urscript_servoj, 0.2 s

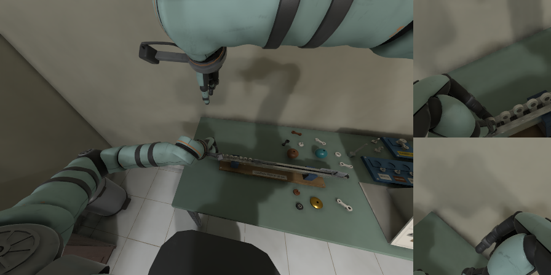R joints 125 30 -74 96 120 -117 137, 459 77 336, 0 0 -100, 100 -9 0, 13, tips 13 21 105, 13 58 105, 5 36 62. L joints 52 44 -55 127 53 -96 125, 458 51 71, 5 -40 -92, -99 -12 0, 0, tips 12 -34 104, 14 -45 105, 6 -38 53. Torso joints 204. Base. Head 11 41. Camera 165 18 539, 61 15 -78, 20 -98 -3
servoj([2.1849, 0.5210, -1.2943, 1.6768, 2.0899, -2.0490, 2.3923]) # right
rq_move(213) # right
set_thumb([0.013, 0.021, 0.105]) # right
set_index([0.013, 0.058, 0.105]) # right
set_middle([0.005, 0.036, 0.062]) # right
servoj([0.9051, 0.7694, -0.9608, 2.2111, 0.9240, -1.6821, 2.1874]) # left
rq_move(255) # left
set_thumb([0.012, -0.034, 0.104]) # left
set_index([0.014, -0.045, 0.105]) # left
set_middle([0.006, -0.038, 0.053]) # left
set_torso([0.204])
set_base([0.000, 0.000, 0.0000])
set_head([0.1995, 0.7198])

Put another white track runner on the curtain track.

rq_move(214) # right
set_index([0.013, 0.057, 0.105]) # right
set_middle([0.005, 0.037, 0.062]) # right
set_thumb([0.014, -0.043, 0.101]) # left
set_index([0.015, -0.037, 0.102]) # left
set_head([0.1980, 0.7203])
